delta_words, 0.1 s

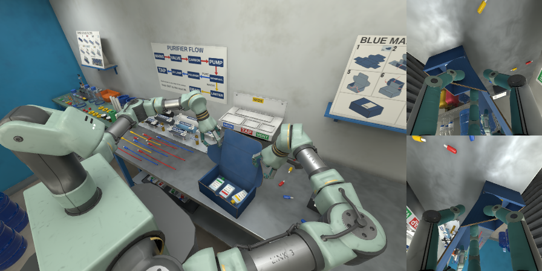R 207 580 531, -17 93 33, -84 4 -55, 40, tips 0 -28 147, 23 16 147, -24 14 147. L 20 579 710, 34 93 -16, 50 -4 86, 40, tips 0 28 147, 23 -16 147, -24 -14 146. Base. Camera 784, -5 59 80, 100 8 0

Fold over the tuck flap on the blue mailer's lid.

R right 12 up 37 away 6 tipaway 3 ccw 1 tipleft 5 close 1t500500500i501498500m500500499 L right 6 up 37 away 12 tipnear 4 tipright 3 close 1t500500500i501502500m500500500 B500500500
